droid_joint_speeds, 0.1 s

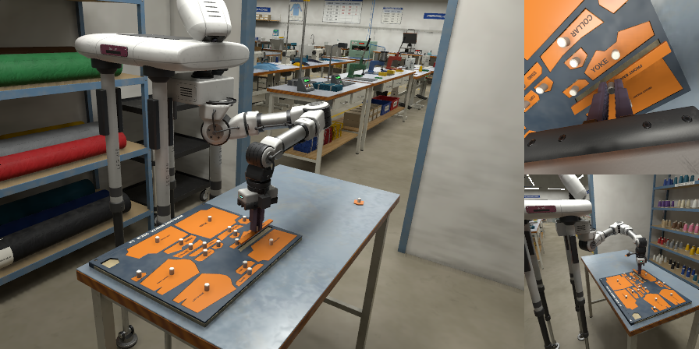R joints -29 103 93 127 81 80 -72, 557 -219 57, 0 0 -100, 42 91 0, 11. Torso joints 599. Base. Camera 1100 -1130 622, -47 81 -35, 85 52 6

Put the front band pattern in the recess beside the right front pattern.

[0.03, -0.03, 0.10, 0.00, 0.07, -0.04, -0.03, 1.00, 0.000, 0.000, 0.000, 0.00]
